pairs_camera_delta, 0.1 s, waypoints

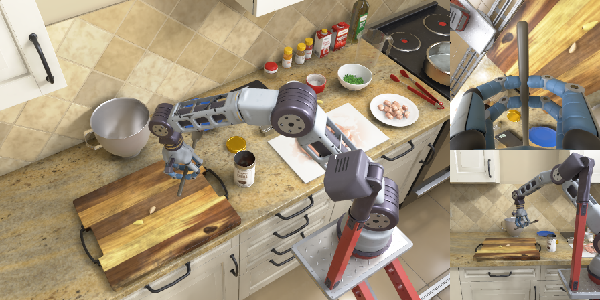R -126 81 1440, 19 66 73, -96 -2 27, 5, tips 18 -11 129, 18 10 129, -18 10 128, -18 -11 128. Base. Camera 1339, -2 -65 -76

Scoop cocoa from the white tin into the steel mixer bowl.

position x=-24 y=-24 z=+13 rotation rx=-0.1 ry=-13.6 rz=-15.9 grip=-5 thumb thumb_x=+0 thumb_y=+16 thumb_z=-11 index index_x=+0 index_y=-27 index_z=-21 middle middle_x=+0 middle_y=-27 middle_z=-21 ring ring_x=+0 ring_y=+26 ring_z=-19 | base forward=+0 left=+0 turn_left=+0.0
